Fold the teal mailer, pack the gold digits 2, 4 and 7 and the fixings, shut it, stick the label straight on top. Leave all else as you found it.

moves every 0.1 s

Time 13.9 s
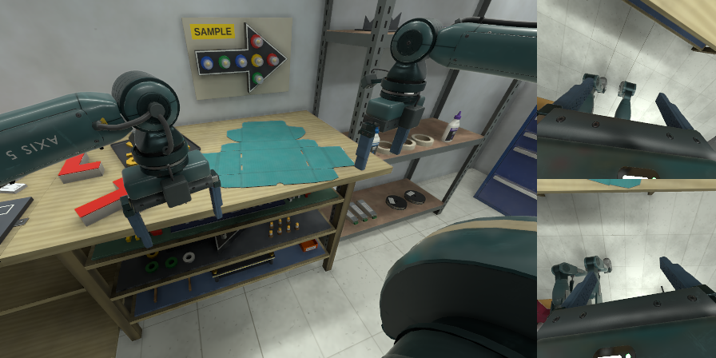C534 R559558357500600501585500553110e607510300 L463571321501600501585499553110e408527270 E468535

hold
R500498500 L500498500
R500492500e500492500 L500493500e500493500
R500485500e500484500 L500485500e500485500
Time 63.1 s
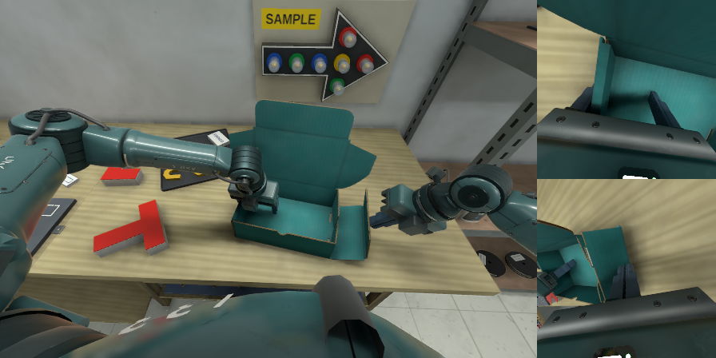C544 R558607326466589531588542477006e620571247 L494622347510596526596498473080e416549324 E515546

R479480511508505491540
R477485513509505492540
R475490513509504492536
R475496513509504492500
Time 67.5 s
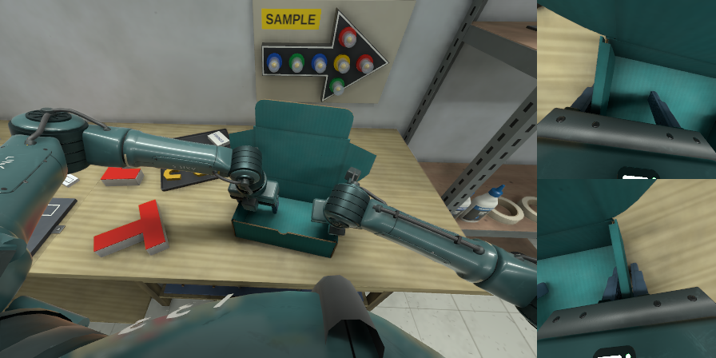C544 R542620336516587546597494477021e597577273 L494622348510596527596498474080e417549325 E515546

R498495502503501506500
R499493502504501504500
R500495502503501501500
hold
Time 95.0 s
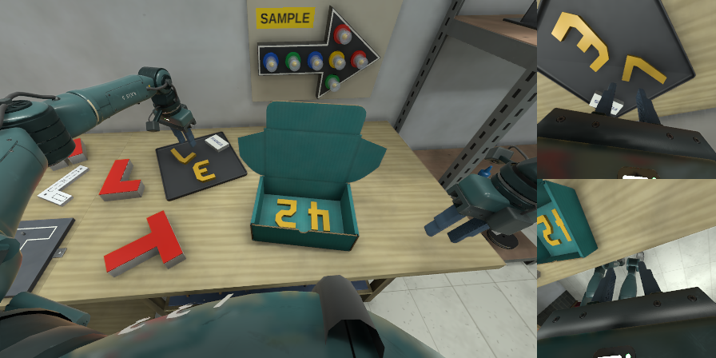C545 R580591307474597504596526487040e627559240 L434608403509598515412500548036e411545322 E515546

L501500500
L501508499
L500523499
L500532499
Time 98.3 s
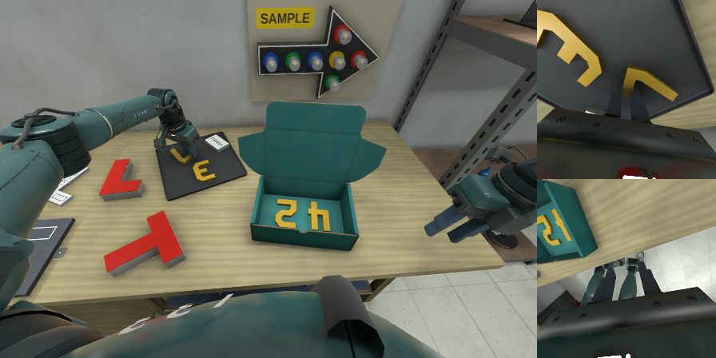C545 R580591307474597504596526487040e627559240 L434622403509598515412500548015e414551322 E515546

L500478500
L501457499
L503453492500501500500
L508464484500504500500
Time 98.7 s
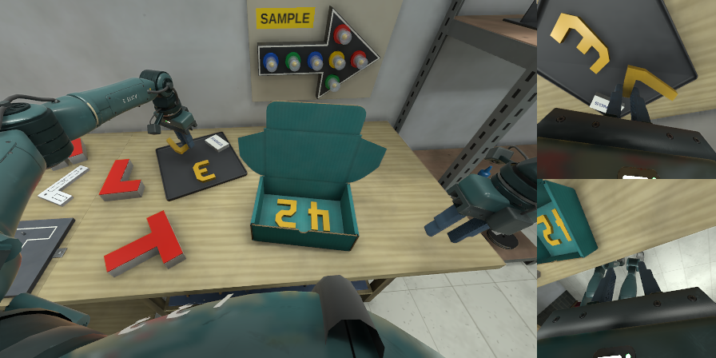C544 R580591307474597504596526487040e627559241 L435608401508598516413500548015e409545321 E515546

L515476473499509500500
L520485463499513500500
L523491457499515500500
L524494455500515500500
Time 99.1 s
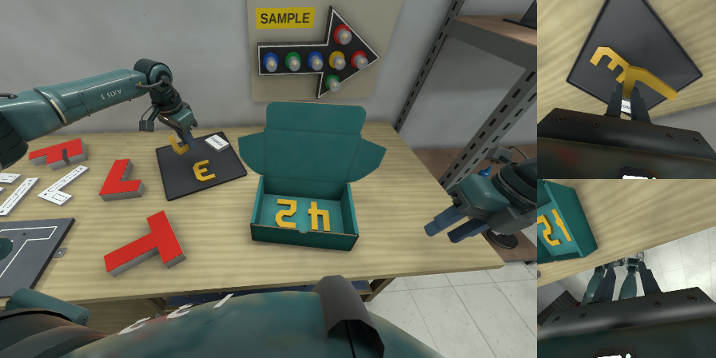C545 R580591307474597504596526487040e627559240 L443600387510598514422499563015e398541315 E515546

L525495453499516500500
L525495453499516499500
L525495453499516499500e488496489
L525495454499515500500e490495491
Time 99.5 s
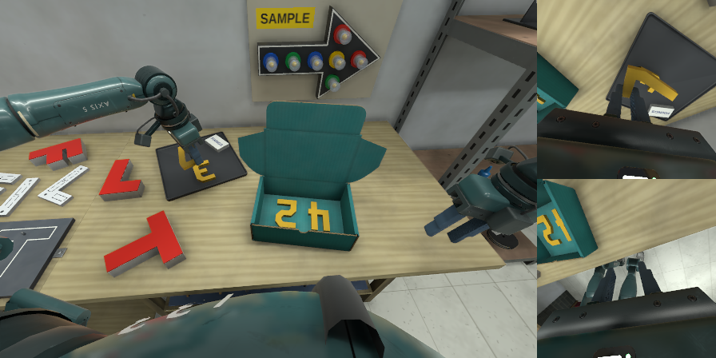C545 R580591307474597504596526487040e627559240 L453598366514598511439499579015e391540308 E515546

L525495454499515500500e495496495
L526495454499515500500
L529495459499515499500
L533497465499516499500
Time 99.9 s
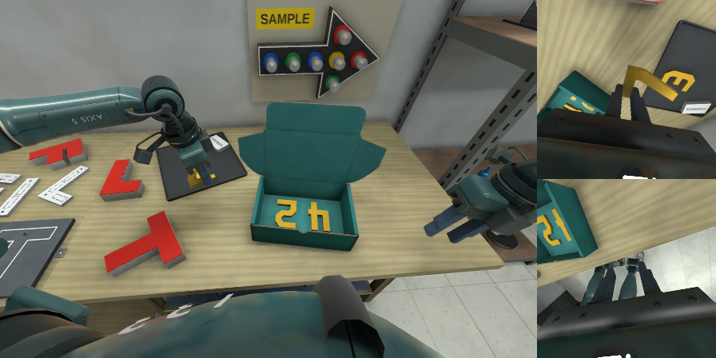C544 R580591307474597504596526487040e627559240 L464595347515598508458500591015e389539307 E515546

L540498474500516500500
L545499482500515500500
L549500488500515500500e536501528
L551500490500515500500e542501528
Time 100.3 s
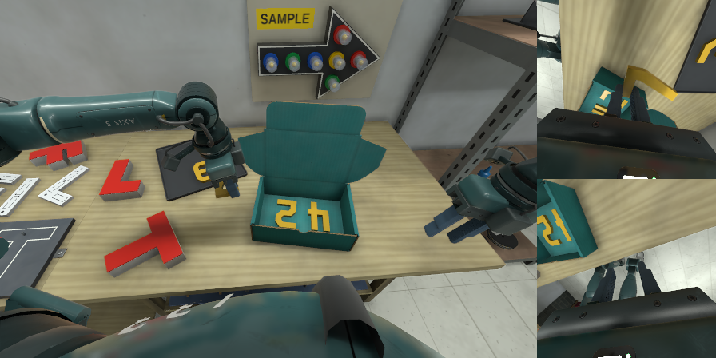C545 R580591307474597504596526487040e627559240 L483595338517599504480500598015e401540317 E515546

L552499491500515500500e543502525
L551500491499515499500e546500522
L550502491500515499500e545501518
L546505492500514500500
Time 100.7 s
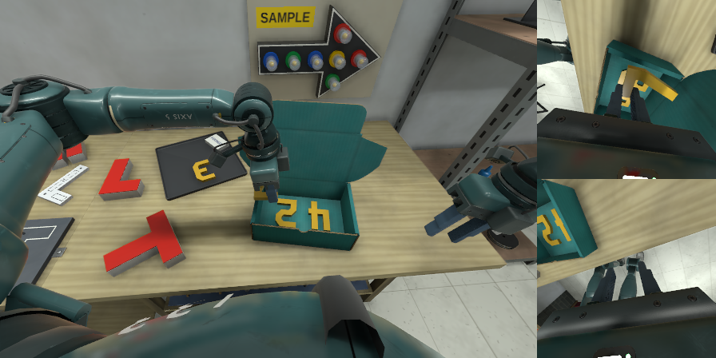C545 R580591307474597504596526487040e627558241 L505595333517599499503500600015e421540327 E515546

L532518494500510500500
L516535496500505499500
L506545499
L501546500
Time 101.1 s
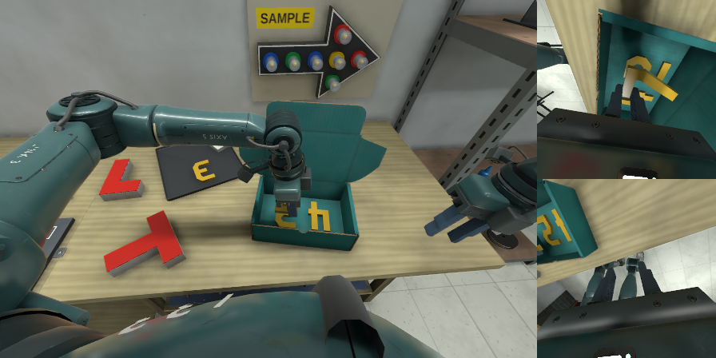C545 R580591307474597504596526487040e627558240 L515608331517598497513500599015e430547328 E515546

L499537500
L499524500
L500512500
L500504500
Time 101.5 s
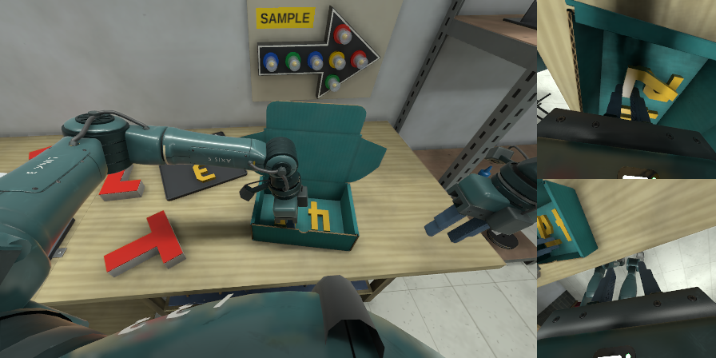C545 R580591307474597504596526487040e627558240 L515619331517598498513500599015e431553327 E515546

hold
hold
hold
L500501500500500500510
hold
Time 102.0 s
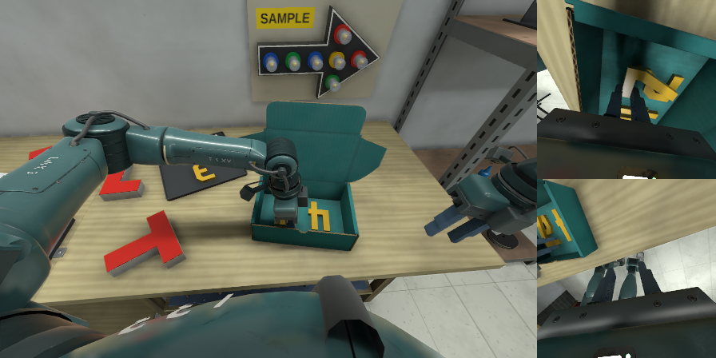C545 R580591307474597504596526487040e627559241 L515619331517598498513500599020e431553327 E515546

hold
hold
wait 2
L500487500
L500465500
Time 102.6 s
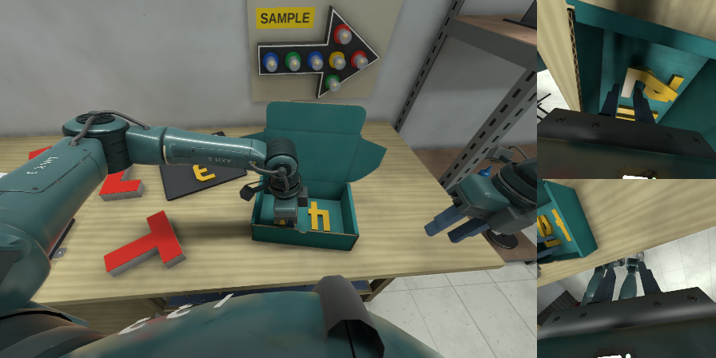C545 R580591307474597504596526487040e627558240 L515618331517598498513500599025e431552327 E515546

L498451500
L495450501
L487460503500498500540
L475474505500494498540
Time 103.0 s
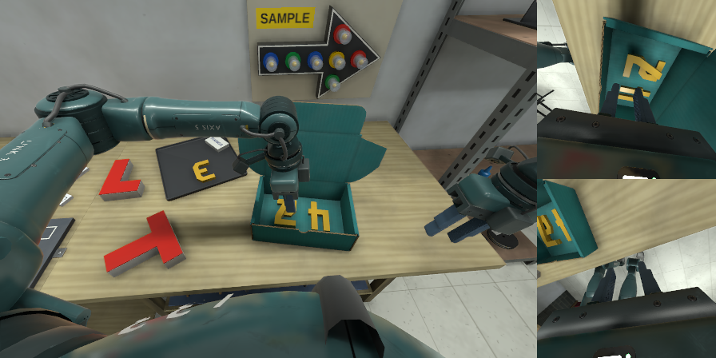C545 R580591307474597504596526487040e627558240 L513599332518598498512500599026e427543328 E515546

L463486506500491496540e457492487
L454495508500490495540e448495480
L449500509500490494540
L448501509500490494534
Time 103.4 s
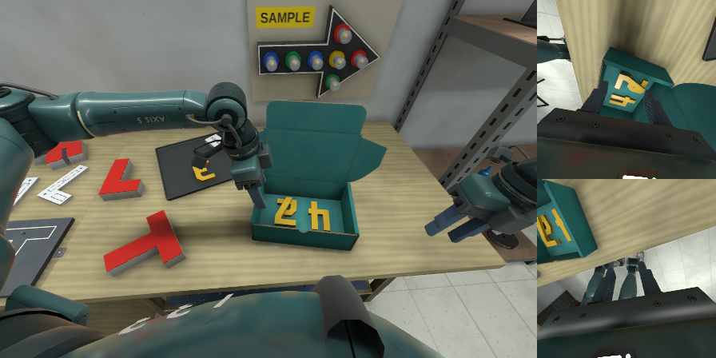C545 R580591307474597504596526487040e627558241 L496594335524597501499499600062e405540320 E515546

L449501510500489495500
L449501513500489495500
L451501518500490495500
L457501525500490495500
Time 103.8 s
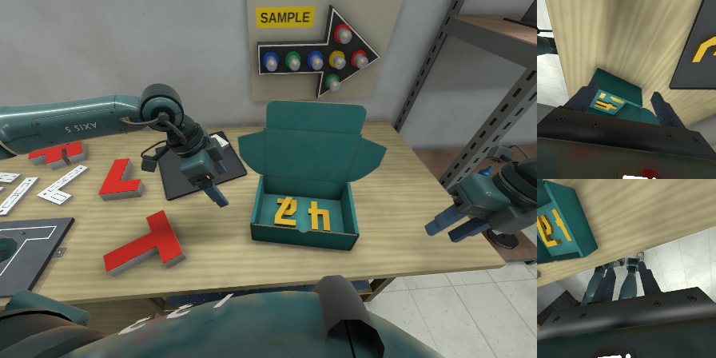C545 R580590307474597504596526487040e627558241 L471594342532594507481500598091e386540304 E515546

L465502533501489495500
L473504541502489495500
L481507547503489496500
L488510552503489496500e510501513
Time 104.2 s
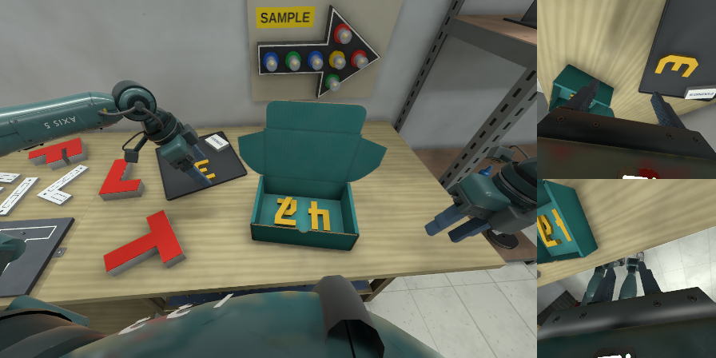C544 R580590307474597504596526487040e627558241 L459595359538591514465500594091e383541300 E515546

L493512554503489495500e515503518
L494512555503488495500
L495512555504488496500
L495512555504489496500
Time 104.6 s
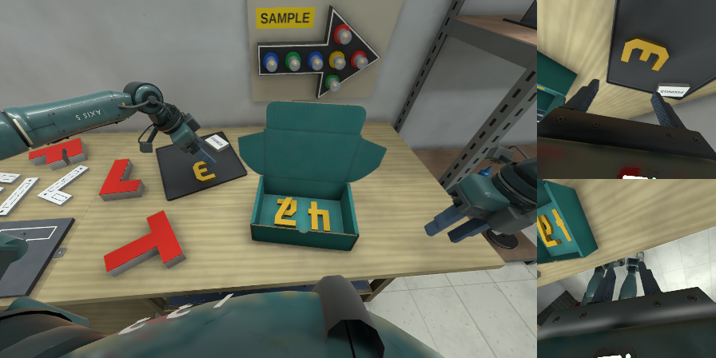C545 R580591307474597504596526487040e627558240 L456601383541588525450499586091e390544308 E515546

L495512555504489495500
L495512554504489495500
L495511554503489496500
L496511552503489496500
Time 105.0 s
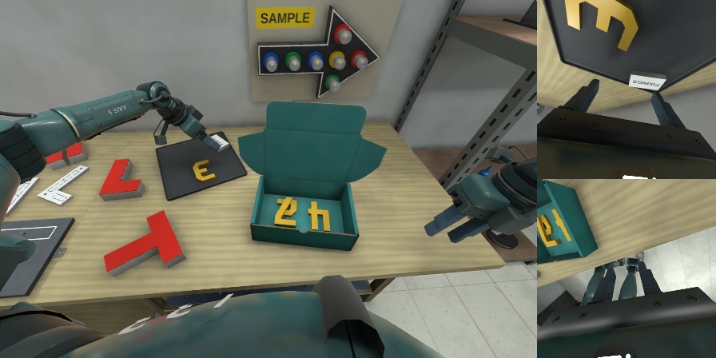C545 R580591307474597504596526487040e627558240 L453606406542583535436500577091e403549317 E515546

L497509543503491496500
L499505523502495498500
hold
hold
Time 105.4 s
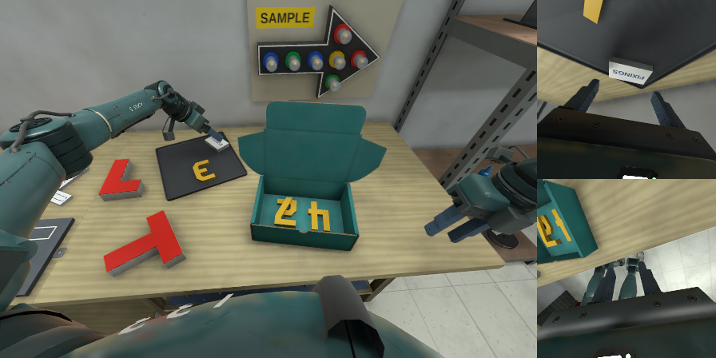C545 R580591307474597504596526487040e627558240 L452609417542581541430500571091e414552322 E515546

hold
hold
L502514503
L503527505
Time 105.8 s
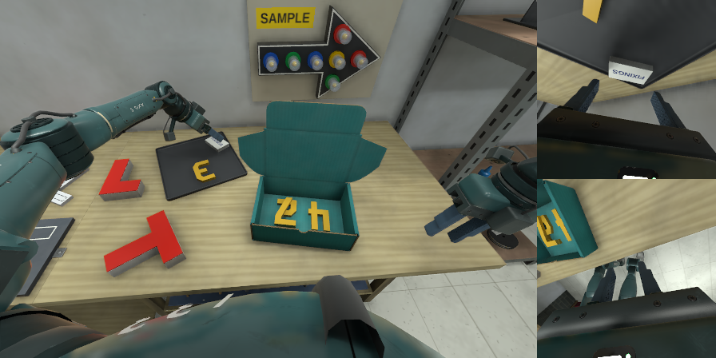C544 R580591307474597504596526487040e627558241 L452610418542581541430500571091e415553323 E515546

L503530504
L501522502
L499512500
L500504500
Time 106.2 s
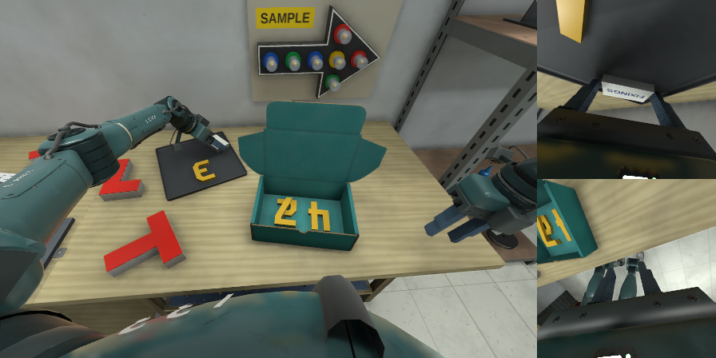C545 R580591307474597504596526487040e627558240 L453620419542581541430500571091e422557324 E515546

hold
L500500499500500500497
hold
hold
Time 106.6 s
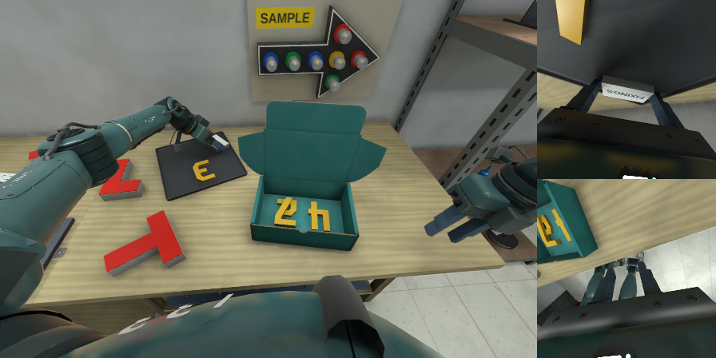C545 R580591307474597504596526487040e627558240 L453620419542581541430500571088e422558324 E515546

L500500501500500500497
hold
L500500500500500500497
hold
